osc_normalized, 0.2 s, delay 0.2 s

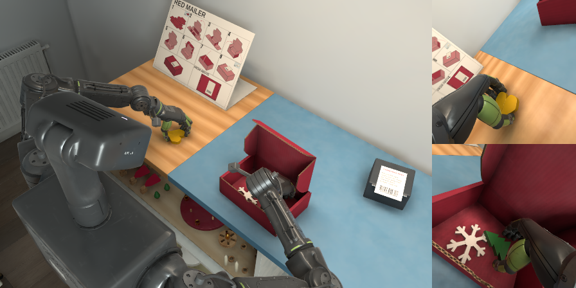R 523 -70 881, 0 0 -100, 100 8 0, 61, tips 15 9 124, 21 85 125, 4 85 125, -12 85 121, -28 87 109. L 526 351 874, 1 0 -100, -93 38 -1, 53, tips 15 -14 124, 21 -80 125, 4 -84 125, -12 -76 122, -27 -78 109. Base. Camera -141 -454 1893, 51 47 -72, 68 -74 0

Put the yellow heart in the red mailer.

[-0.030, 0.002, 0.178, 0.000, 0.000, 0.000, -0.27, 0.000, 0.000, 0.000, 0.000, 0.000, 0.000, 0.000, 0.000, 0.000, 0.000, 0.000, 0.000, 0.000, 0.000, 0.000, 0.000, 0.000, 0.000, 0.000, 0.000, 0.000, 0.21, 0.000, 0.000, 0.000, 0.000, 0.000, 0.000, 0.000, 0.000, 0.000, 0.000, 0.000, 0.000, 0.000, 0.000, 0.000, 0.000, 0.000, 0.000]
